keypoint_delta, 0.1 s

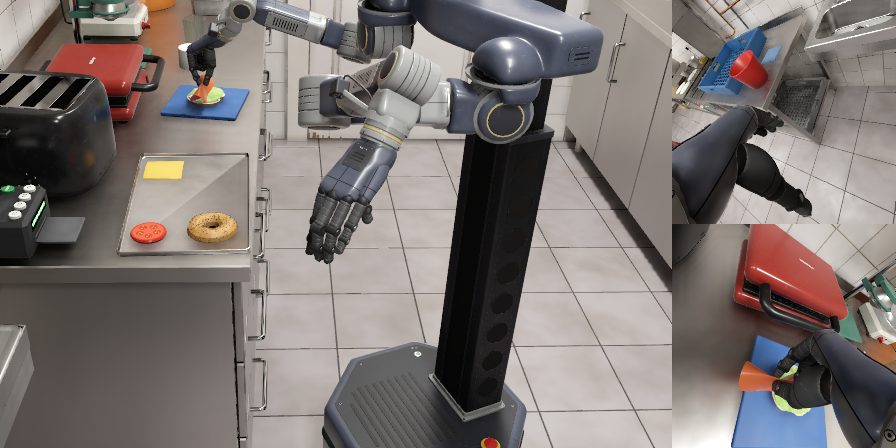R -314 759 1912, 1 100 0, -93 1 36, 0, tips 16 40 124, 22 56 126, 6 44 74, -10 40 66, -21 39 59. L 29 598 946, 0 100 0, 65 0 76, 96, tips 15 12 123, 21 -106 124, 4 -106 125, -13 -107 122, -28 -104 102. Base. Camera 861, 2 53 85, 100 -4 0

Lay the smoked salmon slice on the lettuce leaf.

R496502556499500502500500503t502502499i500499499m500500500r500500500l500500500 L500500500 B500500500
